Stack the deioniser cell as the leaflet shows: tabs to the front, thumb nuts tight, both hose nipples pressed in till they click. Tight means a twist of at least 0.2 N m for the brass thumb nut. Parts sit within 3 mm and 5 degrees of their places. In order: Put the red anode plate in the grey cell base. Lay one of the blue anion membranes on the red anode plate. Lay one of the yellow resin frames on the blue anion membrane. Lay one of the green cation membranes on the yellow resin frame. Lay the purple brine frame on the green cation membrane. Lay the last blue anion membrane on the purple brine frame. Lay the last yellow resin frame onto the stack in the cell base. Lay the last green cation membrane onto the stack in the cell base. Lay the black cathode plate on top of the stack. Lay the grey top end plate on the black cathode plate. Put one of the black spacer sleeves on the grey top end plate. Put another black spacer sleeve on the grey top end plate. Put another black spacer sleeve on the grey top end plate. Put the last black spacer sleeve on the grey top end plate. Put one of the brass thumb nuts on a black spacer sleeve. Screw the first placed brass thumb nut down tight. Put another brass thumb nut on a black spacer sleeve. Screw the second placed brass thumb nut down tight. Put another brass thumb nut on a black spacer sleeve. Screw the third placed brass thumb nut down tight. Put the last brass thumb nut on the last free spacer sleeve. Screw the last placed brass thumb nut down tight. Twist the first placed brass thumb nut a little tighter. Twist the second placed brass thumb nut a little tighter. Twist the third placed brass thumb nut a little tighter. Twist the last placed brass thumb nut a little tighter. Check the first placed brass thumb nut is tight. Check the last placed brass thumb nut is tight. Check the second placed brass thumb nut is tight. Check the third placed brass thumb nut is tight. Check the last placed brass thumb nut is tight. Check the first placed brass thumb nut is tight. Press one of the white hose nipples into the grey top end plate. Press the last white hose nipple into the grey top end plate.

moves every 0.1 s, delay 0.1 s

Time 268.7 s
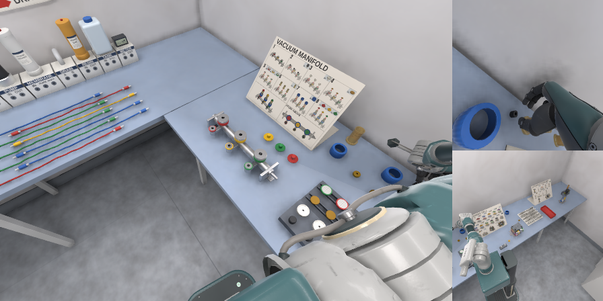C555 R676667336526593475587489549027t515526625i524568626m506568625r490541566l478539560e610559293 E473555

R499505498
R499505498
R499504498
R499505499
R499505499501499499500
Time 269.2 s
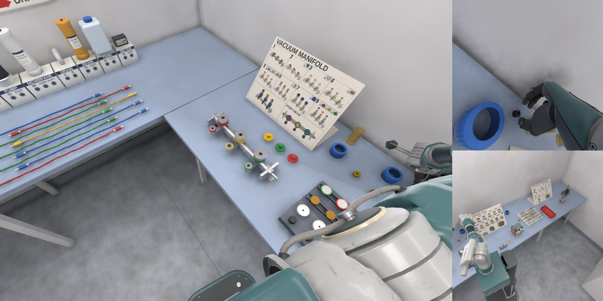C555 R677670335526593475587489549027t515526625i524568626m506568625r490541566l478539560e610562293 E473555

R498505499
R498505498
R499504498
R499504498
R499504499
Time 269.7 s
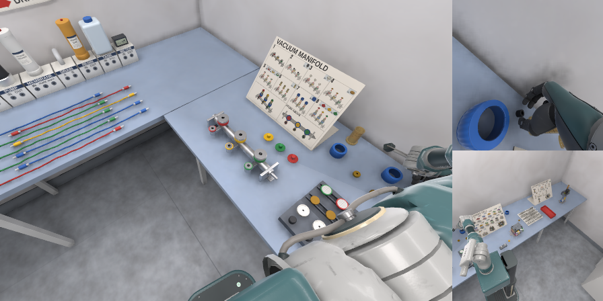C555 R677673335527593476586488549027t515526625i524568626m506568625r490541566l478539560e609565294 E473555

R498505499
R498505499
R499504498
R499505498
R499505498
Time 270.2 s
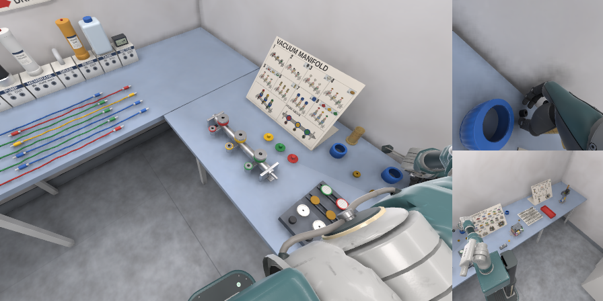C555 R677675336527593476586488549027t515526625i524568626m506568625r490541566l478539560e609568294 E473555

R498499499
Rt501499500
hold
hold
hold
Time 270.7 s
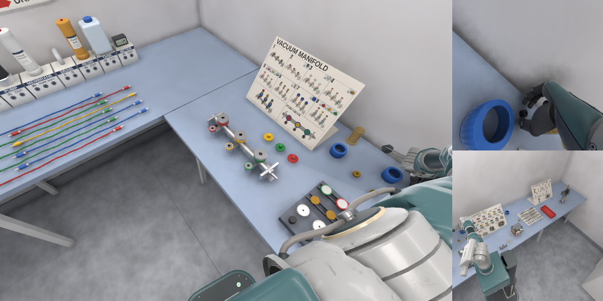C555 R677675336527593476586488549027t515526624i524568626m506568625r490541566l478539560e608568294 E473555

hold
Rt500505500i500494500m500495500
hold
Ri500494500m500495500
Rt500504500i500494500m500495500
Rt500504500i500494500m500495500
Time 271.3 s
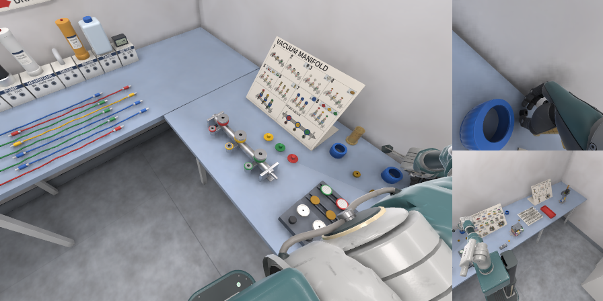C555 R677675336527593476586488549017t515531624i524562626m506563625r490541566l478539560e608568294 E473555

Rt500504500i500494500m500495500
Rt500504500i500494500
Rt500499500i500494500m500500499
R498499498t500504499i499498499m500497499
Rt501509497i499497498m500495498r500500498l501501498
